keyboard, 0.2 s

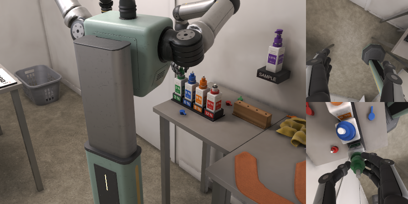R 130 694 1594, 0 100 0, -90 0 -45, 30, tips 0 -23 145, 23 19 146, 0 25 147, -23 18 146. L -260 563 1758, 0 100 0, 85 0 -53, 126, tips 0 76 145, 23 -74 147, 0 -74 147, -23 -74 147. Base. Camera 1720, -2 48 88, 100 3 0

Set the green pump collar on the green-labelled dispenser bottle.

R> f1 e25 x15 thumb 0 -3 0 index 0 1 0 middle 0 1 1 ring 0 1 0
